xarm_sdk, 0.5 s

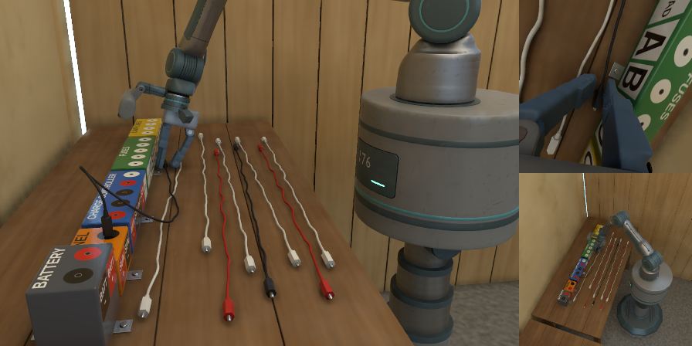R 543 -354 794, 30 14 -94, 95 -6 30, 17. Base. Camera 670 762 1160, -31 -89 -34, -95 33 0
arm.set_servo_cartesian([542.8, -353.6, 793.6, 162.5, -8.7, 89.0])
arm.set_gripper_position(157)
base.move(0.0, 0.0, 0.0)

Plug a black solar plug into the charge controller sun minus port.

arm.set_servo_cartesian([541.7, -353.6, 785.9, 162.5, -8.9, 89.0])
arm.set_gripper_position(69)
